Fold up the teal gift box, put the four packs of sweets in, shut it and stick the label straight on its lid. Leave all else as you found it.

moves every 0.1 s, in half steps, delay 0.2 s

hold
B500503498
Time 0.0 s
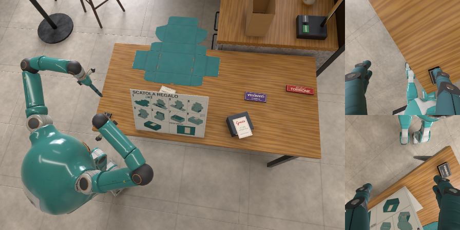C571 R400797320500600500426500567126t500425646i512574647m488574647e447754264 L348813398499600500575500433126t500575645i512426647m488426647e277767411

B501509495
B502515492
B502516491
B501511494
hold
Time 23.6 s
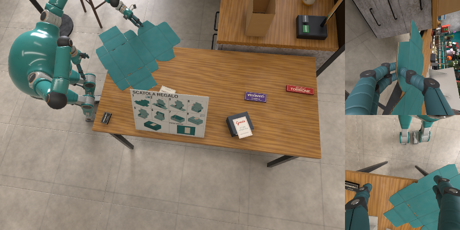C571 R339797426500600500494500600126t500425646i512574647m488574647e334754353 L411837533572550452531415458000t500502643i512487645m488490645e310766580

hold
L499502497
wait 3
L511500494500506500500e514498491
L523500485500512500500e532496478
L535500477500516500500e546494466
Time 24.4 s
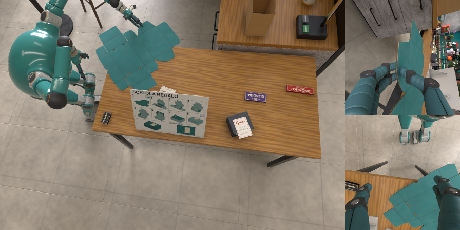C571 R339797426500600500494500600126t500425646i512574647m488574647e334754353 L411838533572550452531415458000t500502643i512487645m488490645e311767579

L540500470500520500500e555500459
L541500467500522500500e557502454
L539500466502522501500e556504451
L537500465502520501500
L538500463500520500500
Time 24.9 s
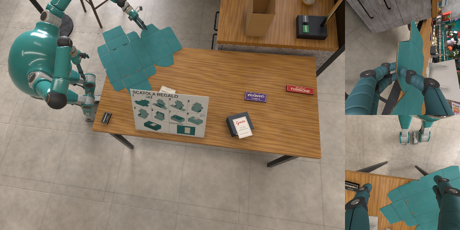C571 R339797426500600500494500600126t500425646i512574647m488574647e334754353 L420838526564550441524415454000t500502643i512487645m488490645e322766571

L536500463500520500500
L535500460500520500500
L533500459500520500500
L531502459500518500500
L530504458500518500500
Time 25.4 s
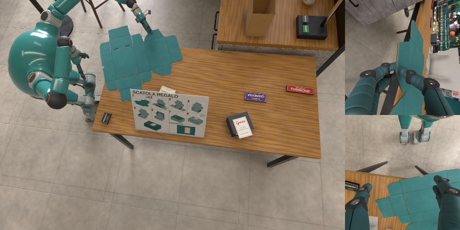C571 R339797426501600500494500600126t500425646i512574647m488574647e334754353 L431838515550550429514415450000t500502643i512487645m488490645e338772555

L527508459500518500500
L523508464500516500500
L517508472501512498500t500482490i500518492m500520490
L510504487
hold
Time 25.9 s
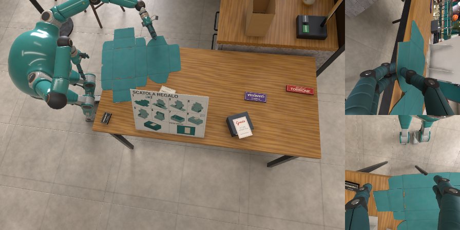C571 R339797426500600500494500600126t500425646i512574647m488574647e334754353 L438839505539550423507415448000t500502643i512487645m488490645e346782544

hold
L500500500500500500500
Lt500486492i500514494m500515493
Lt500495498i500505499m500505498
Lt500501500i500499500m500499500
Lt500502500i500498500m500498500
Lt500503500i500497500m500497500
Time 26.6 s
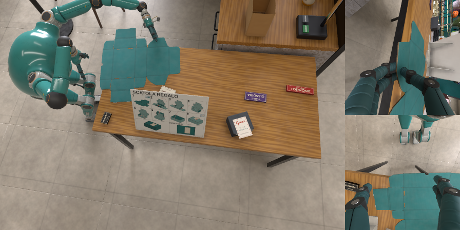C571 R339797426500600500494500600126t500425646i512574647m488574647e334754353 L439840503537550422505415448000t500503643i512486645m488489646e347785542

Lt500504500i500497499m500497499
Lt500519501i500487500m500487500
Lt500521502i500484501m500485501
Lt500517501m500488501
Lt500509501i500494501m500495501
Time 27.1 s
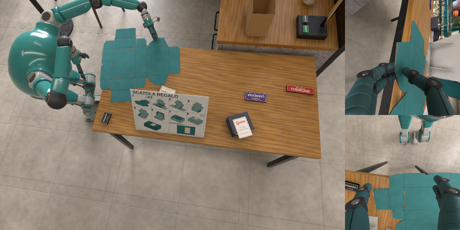C571 R339797426500600500494500600126t500425646i512574647m488574647e334754353 L439840503537550422505415448021t500516644i512476646m488480646e347785542

Li500501500m500499500
Li500504500
Li500504500
hold
hold
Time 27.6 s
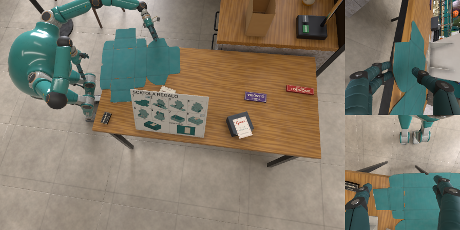C571 R339797426500600500494500600126t500425646i512574647m488574647e334754353 L439840503537550422505415448040t500529646i512470646m488472647e347785542

L497502507
L493502519
L486504529
L484502535
L481496542
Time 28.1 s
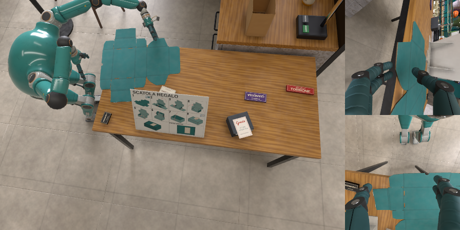C571 R339797426500600500494500600126t500425646i512574647m488574647e334754353 L437840507537550422505415448039t500529646i512472646m488472647e346784544

L480490546
L481490542
L485494533
L491496518
hold
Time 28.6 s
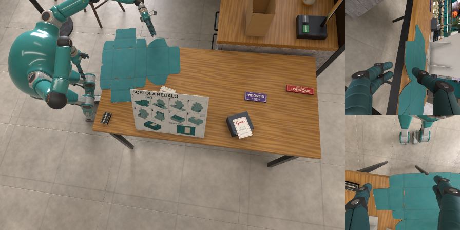C571 R339797426500600500494500600126t500425646i512574647m488574647e334754353 L433839517537550422505415448039t500529646i512472646m488472647e343782550

hold
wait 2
L500498500
R500492500e510506502 L500490500e500494500
R498478499e519508505 L500474500e498484499
R498464499501500498500e520498508 L502460501e497472497
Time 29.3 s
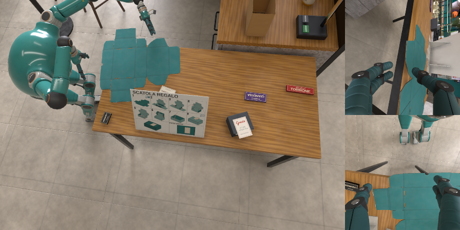C571 R339797426501600500494500600126t500425646i512574647m488574647e335754353 L432837518537550422505415448040t500529646i512472646m488472647e342780552

R497452501e516486508 L500450500501500498500e496462494
R499442502e515478512 L498440499e494454493
R500442500e510474513 L498440499e495458491
R500448500e503470508 L500446500e497464490
R500460500e500470504 L500458500e498472488
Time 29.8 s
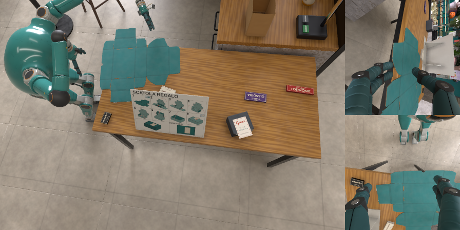C571 R339783426501600500494500600126t500425646i512574647m488574647e339750356 L432822518538550422504415448040t500529646i512472646m488472647e340769550

R498460499e499468504 L500460500e498474488
R498460499499500497500e497468503 L500460500e496478488
R500460500e496468505 L498462499e498484484
R501458503500500500500e496468505 L500458500498500499500e496492477
R502466501e494474504 L500466500e497514469
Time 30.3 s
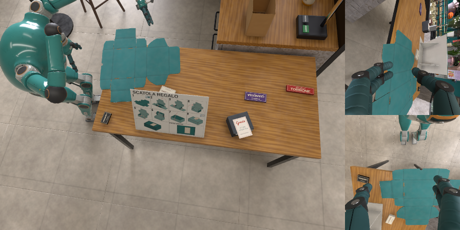C571 R338772426502600500494500600126t500425646i512574647m488574647e338743357 L432812518537550422504415447040t500529646i512472646m488472647e340763548

R502480501501500503500e493482502 L498470499e496556451
R504496501e499500502 L496480499501500498500e498550463
R504504500499500502500e505510504 Le499520487
hold
hold
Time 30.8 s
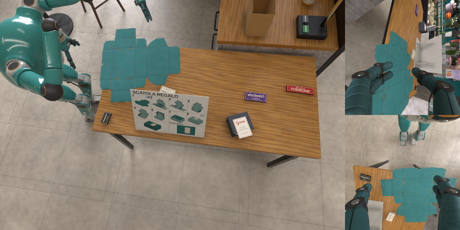C571 R339767426501600500494500600126t500425646i512574647m488574647e337738357 L431804518538550422503415448040t500529646i512472646m488472647e339769539

hold
hold
Lt500505502i500496502m500495502
Lt500519504i500482504m500482504
Lt500533503i500471503m500471503
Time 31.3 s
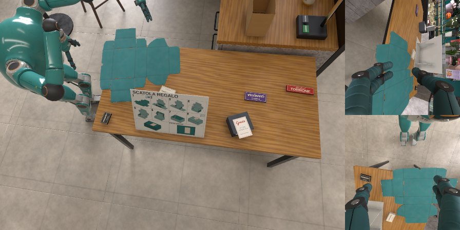C571 R339767426500600500494500600126t500425646i512574647m488574647e338739358 L431804518538549422503415448040t500529646i512472647m488472647e339770539

Lt500536499i500463498m500462498
Lt500528496m500473497
Li500482496m500482496
Lt500507498i500492498
Lt500503499
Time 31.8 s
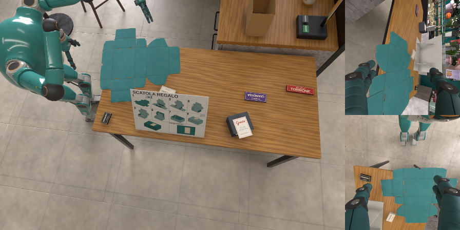C571 R339767426500600500494500600126t500425646i512574647m488574647e338739358 L431804518538549422503415448126t500573647i512430647m488430648e339770539

hold
hold
L504498500497498501500
L509498499493494502500
L511496500490490505500
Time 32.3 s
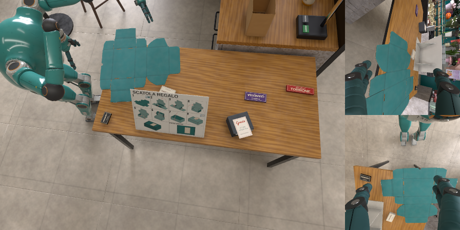C571 R339767426501600500494500600126t500425646i512574647m488574647e338739358 L432804518539549422503415448126t500576646i512426647m488426647e339769539

L514496501487486506500e498494510
L518494503483482506500e499488514
L521494502479480509500e497486514
L523492502477476510500e498484516
L526492504473474513500e493486519
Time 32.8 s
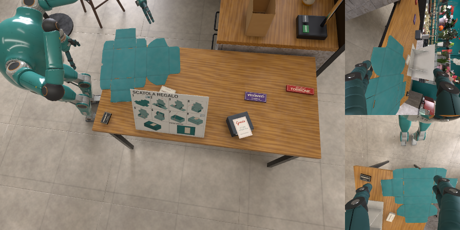C571 R339767426501600500494500600126t500425646i512574647m488574647e338739358 L435802518546541421513409460126t500576646i512426647m488426647e338768541

L526488504469470514500e494480521
L525496503467468519500e491480522
L525484501464468520500e489476522
L520494499463466524500
L516494498459466527500
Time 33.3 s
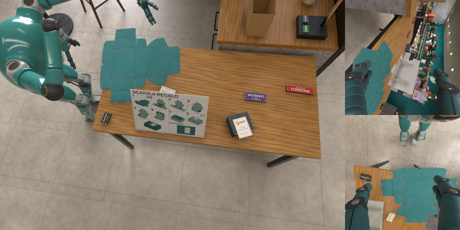C571 R339766426501600500494500600126t500425646i512574647m488574647e338739358 L443799519562527426533406493126t500576646i512426647m488426647e337763546

L512492496458466531500
L504498491456466534500
L496498483457468539500e479472531
L487500478457470543500e479474531
L483500472458468546500
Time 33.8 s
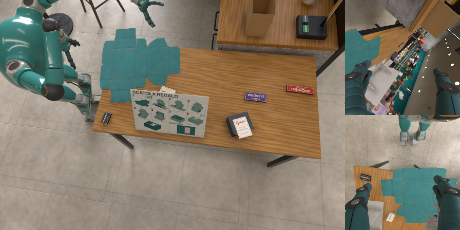C571 R339767426501600500494500600126t500425646i512574647m488574647e338739358 L446799517578521441554429546126t500576646i512426647m488426647e332755555

L489504472465464546500
L506510479474462544500
L523520492486458540500
L529526498493458540500e520506465
L525532503493458540500e525500452
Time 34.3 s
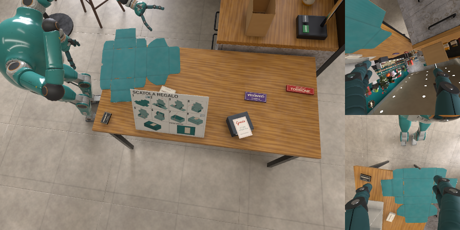C571 R339767426501600500494500600126t500425646i512574647m488574647e338739358 L445800512584536459553468579126t500576646i512426647m488426647e330750557

L514528497495458539500e527500448
L499536491495460541500e524508449
L487532484494462543500e521506448
L472532478493466545500e520506450
L460536471493470545500e516508453
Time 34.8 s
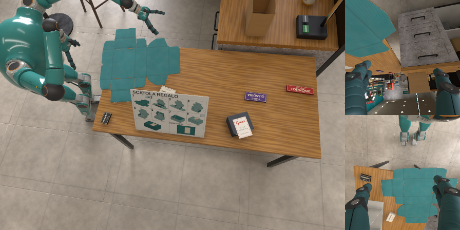C571 R339767426501600500494500600126t500425646i512574647m488574647e338739358 L448809511575565487527489596126t500576646i512426647m488426647e336752546

L453528466493474545500e514506454
L446522463494476543500e514504454
L440522461494480543500
L439514463495484541500
L438512471495488539500
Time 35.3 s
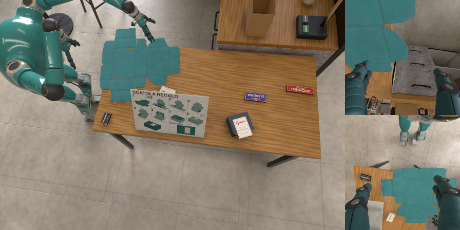C571 R339767426501600500494500600126t500425646i512574647m488574647e338739358 L435818503544590497502502600126t500576646i512426647m488426647e341754533

L444504484497492535500
L449498497498496532500e499508491
L454496512498498527500e500510504
L462494530498502521500e498506521
L472490543500504517500e496504522
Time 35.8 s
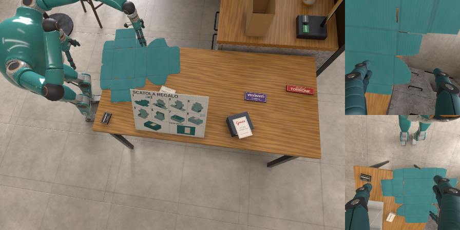C571 R339767426501600500494500600126t500425646i512574647m488574647e338739358 L419819498513599496493505600126t500576646i512426647m488426647e342755526

L478490545499506513500e497504525
L485492537499506508500
L490494524
L496498511501502503500
L499500504
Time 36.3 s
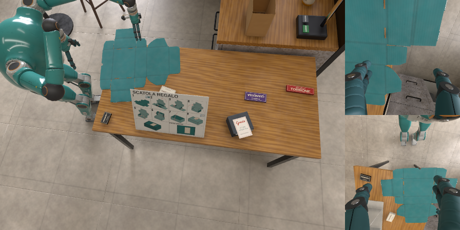C571 R339767426501600500494500600126t500425646i512574647m488574647e338739358 L413817508501600495496505600126t500576646i512426647m488426647e341756533

L500500500
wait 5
L502498501
hold
hold
hold
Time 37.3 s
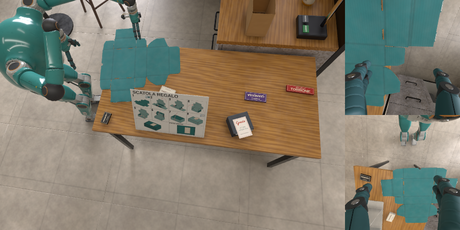C571 R339767426501600500494500600126t500425646i512574647m488574647e338739358 L412817509500600495496505600126t500576646i512426647m488426647e341755533

hold
R501502503502502501500
R505504509504504500500
R511506515505510498500
R515508521508514497500
R521510528510516495500e500498500
R528514533515520495500e500500500
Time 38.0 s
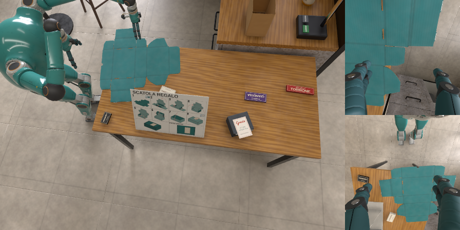C571 R341768428501600503499497600126t500425646i512574647m488574647e338739358 L412816509500600495496505600126t500576646i512426647m488426647e341755533

R532516538517526494500e502504501
R539518543519530495500e503504503
R546516548522532494500e503504503
R553520551524532492500e505508504
R559520553527534491500e507512505
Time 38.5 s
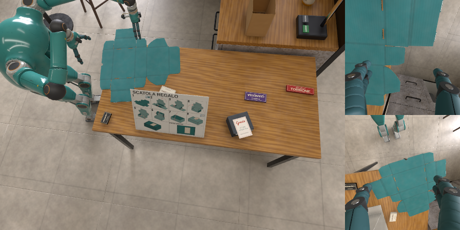C571 R351772440510598519525480595126t500425646i512574647m488574647e339740359 L412816509500600495496505600126t500576646i512426647m488426647e341755533

R564518555530536490500e507512505
R569518555533538492500e504506506
R571518554536536491500e503506503
R573516555539534489500e505510504
R576514553539532489500e506512507
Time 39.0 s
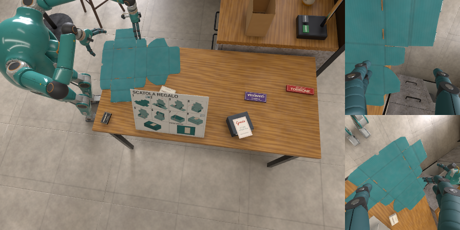C571 R368777454525590537549456575126t500425646i512574647m488574647e341742361 L412816509500600495496505600126t500576646i512426647m488426647e341755533

R575512551540530490500e506512507
R570510551544526492500e506512507
R563514548545522494500e507516505
R555510545545516494500e506512507
R543512543545508496500e506514507
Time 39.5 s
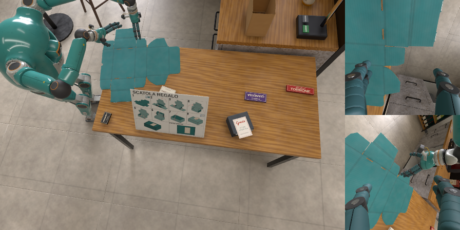C571 R388780469544569558561430537126t500425646i512574647m488574647e342745363 L412817509500600495497505600126t500576646i512426647m488426647e341755533

R529516541542500497500e506514507
R514518540540492501500e505514509
R498520538537486504500e505516509
R482522536533478504500e506518507
R463526533528468507500e507516509 L498504499
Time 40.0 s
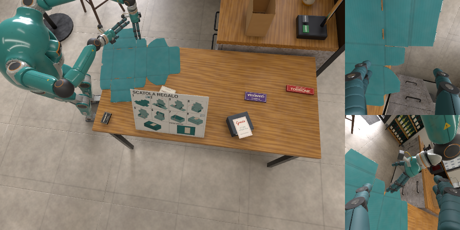C571 R397783481546541579560421506126t500425646i512574647m488574647e344748366 L412816509500600495496505600126t500576646i512426647m488426647e341755533

R450522528522460504500e506510511
R437514524514454501500e506506513
R426518518505448498500e507506516
R425518511498446493500e506500517
R428518502492446488500e506498517
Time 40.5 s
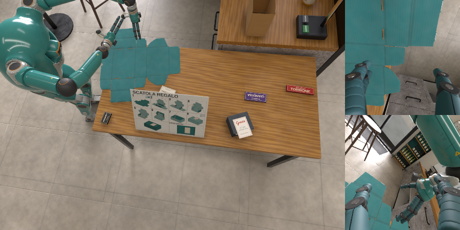C571 R383789490514525596560421512126t500425646i512574647m488574647e346752369 L412816509500600495497505600126t500576646i512426647m488426647e341755533

R436518494486448481500e506498517
R448522486481452477500e506498517
R458524481477456476500e505494519
R470532473474460474500e505494519
R485534466470464473500e505496519
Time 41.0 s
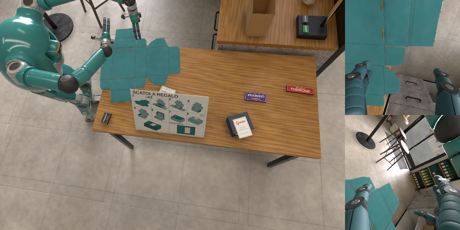C571 R365794489474538589534418545126t500425646i512574647m488574647e347752373 L412816509500600495496505600126t500576646i512426647m488426647e341755533

R498536461467468474500e503494519
R509536456465474475500e503492519
R518534453463478475500e502490516
R528532451463482475500e504494517
R536526452463488475500e503494514
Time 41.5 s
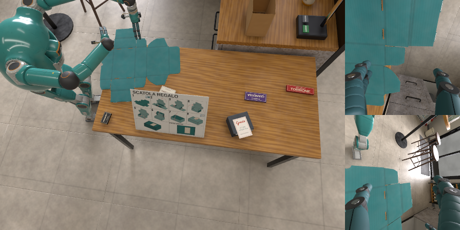C571 R363804478463568563499432573126t500425646i512574647m488574647e348750377 L412816509500600495496505600126t500576646i512426647m488426647e341755533

R541522452465492475500e501494513
R541516450466494478500e501494513
R542510452468498479500e502494512
R541508456469500479500e503500510
R541500460471502480500e502496512
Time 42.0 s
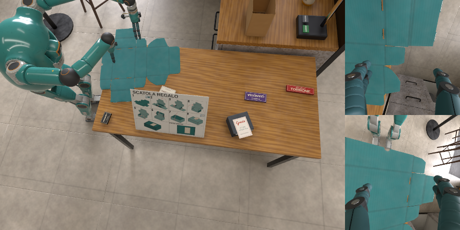C571 R375812462478593530479465591126t500425646i512574647m488574647e349749382 L412817509500600495497505600126t500576646i512426647m488426647e341755533

R539494462474502483500e500494511
R533496466478502485500e501496509
R531496471482504486500e502496507
R527494476483504489500e501496509
R521494480487504490500e500498504
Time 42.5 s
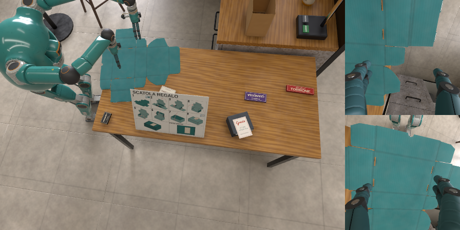C571 R385811453493599511477488597126t500425646i512574647m488574647e349748384 L412816509500600495496505600126t500576646i512426647m488426647e341755533

R514492486490502492500e499498502
R509498488493502495500
R507498494
hold
hold
